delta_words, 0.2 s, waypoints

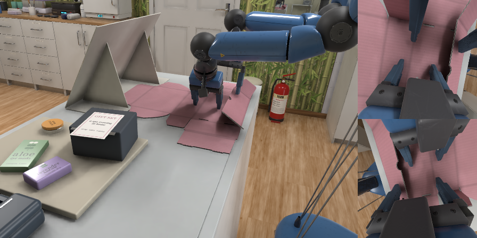R 160 331 924, -13 96 -25, -93 -3 36, 94. L 104 362 868, 14 90 41, 94 0 -34, 69. Base. Camera 381, 1 44 90, 100 -3 0

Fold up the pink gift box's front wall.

R right 31 down 10 near 4 tipaway 1 ccw 1 tipleft 1 L right 3 down 12 near 1 tipnear 1 cw 1 open 1 B500500500
